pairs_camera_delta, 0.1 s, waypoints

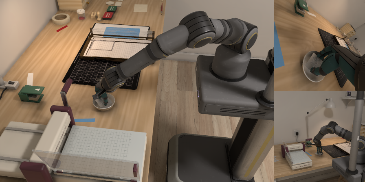R -144 36 1043, -1 74 67, -52 -58 63, 41, tips 13 13 104, 18 65 105, 3 68 105. Camera 770, 0 -73 -68

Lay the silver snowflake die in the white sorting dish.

position x=+0 y=+4 z=+3 rotation rx=+0.1 ry=-0.3 rz=-0.1 grip=+2 thumb thumb_x=+0 thumb_y=-2 thumb_z=+0 index index_x=+0 index_y=+2 index_z=+0 middle middle_x=+0 middle_y=+1 middle_z=+0
